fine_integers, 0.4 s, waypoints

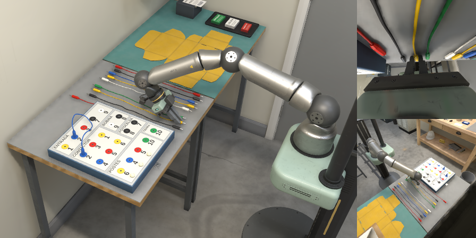R 571 74 16, -69 -9 -72, 13 -99 0, 10. Camera -1 1363 1284, 30 -68 -67, -89 -45 6
57072,7366,1602,28655,1834,-11565,1021

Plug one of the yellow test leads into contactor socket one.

56969,7360,2209,28673,1824,-11534,0
